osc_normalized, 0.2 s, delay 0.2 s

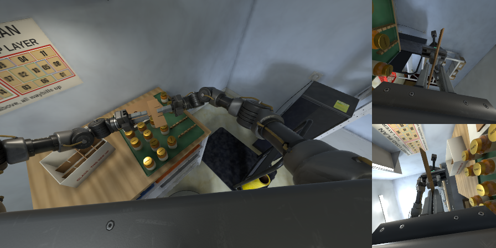R 546 94 249, -31 95 0, 0 0 -100, 2. L 525 163 249, 30 -95 0, 0 0 100, 25. Base. Head -5 55. Camera 122 -5 729, 57 -5 -82, -8 -100 0

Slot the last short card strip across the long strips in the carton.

[0.000, 0.000, 0.000, 0.000, 0.000, 0.000, 1.00, 0.023, -0.066, -0.001, 0.011, -0.002, -0.013, 0.55, 0.000, 0.000, 0.000, 0.000, 0.000]
